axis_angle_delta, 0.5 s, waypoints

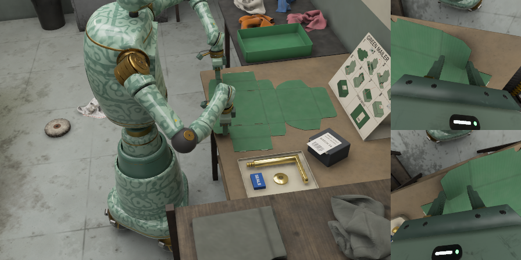R 397 -157 47, 0 18 -98, 0 98 18, 52. L 392 205 46, 1 -19 -98, -1 98 -19, 52. Base. Camera 311 -1563 1282, -2 75 -66, 100 -3 -6

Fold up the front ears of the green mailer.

right position: 0.0 -1.7 0.4; rotation: 1.00 0.03 0.01 13.3; gripper: 5.0
left position: 0.0 1.9 0.4; rotation: -1.00 -0.03 0.01 12.9; gripper: 5.0
